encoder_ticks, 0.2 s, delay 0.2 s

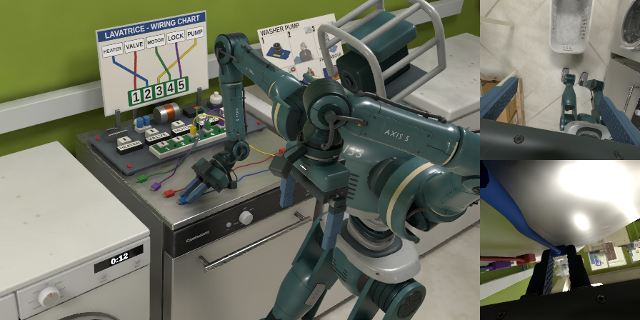R joints 149 74 126 123 -77 -57 -23, 279 -416 16, 85 15 -51, -17 99 1, 20. L joints -23 141 47 79 135 -107 27, 418 295 477, 0 0 -100, 0 -100 0, 110. Torso joints 432. Base. Camera 950 920 1081, -45 -72 -53, -87 49 8
3741,2893,3485,3451,1168,1394,1783,20,1790,3656,2579,2946,3584,832,2358,110,432,0,0,2048

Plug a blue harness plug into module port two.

3753,2790,3477,3513,1226,1429,1803,0,1789,3654,2579,2945,3583,832,2357,110,432,0,0,2048
